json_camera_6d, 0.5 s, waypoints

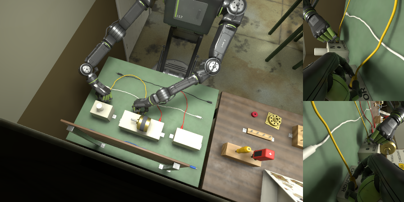R -291 7 1088, -14 86 50, 98 20 -6, 2, tips 21 34 107, 19 56 107, 7 45 63, -10 43 56, -22 41 51. L -82 77 1067, -28 81 52, 91 40 -13, 1, tips 21 -35 107, 19 -56 108, 6 -45 63, -10 -43 56, -22 -42 51. Base. Camera 1057, 2 -37 -93
{"right": {"position": [-0.291, 0.007, 1.088], "rotation": [0.148, -0.479, 0.865, 0.979, 0.196, -0.058], "gripper": 0.002, "thumb": [0.021, 0.034, 0.107], "index": [0.019, 0.056, 0.107], "middle": [0.007, 0.045, 0.063], "ring": [-0.010, 0.043, 0.056], "little": [-0.022, 0.041, 0.051]}, "left": {"position": [-0.082, 0.077, 1.067], "rotation": [0.316, -0.436, 0.843, 0.907, 0.400, -0.133], "gripper": 0.001, "thumb": [0.021, -0.035, 0.107], "index": [0.019, -0.056, 0.108], "middle": [0.006, -0.045, 0.063], "ring": [-0.010, -0.043, 0.056], "little": [-0.022, -0.042, 0.051]}, "base": [0.000, 0.000, 0.000]}

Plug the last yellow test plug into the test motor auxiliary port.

{"right": {"position": [-0.293, 0.018, 1.081], "rotation": [0.115, -0.478, 0.871, 0.986, 0.163, -0.040], "gripper": 0.000, "thumb": [0.021, 0.056, 0.093], "index": [0.024, 0.037, 0.092], "middle": [0.007, 0.044, 0.064], "ring": [-0.010, 0.043, 0.056], "little": [-0.021, 0.042, 0.052]}, "left": {"position": [-0.082, 0.093, 1.059], "rotation": [0.309, -0.433, 0.847, 0.910, 0.393, -0.131], "gripper": 0.000, "thumb": [0.020, -0.057, 0.092], "index": [0.023, -0.035, 0.092], "middle": [0.006, -0.045, 0.063], "ring": [-0.011, -0.043, 0.056], "little": [-0.022, -0.042, 0.052]}, "base": [0.000, 0.000, 0.000]}
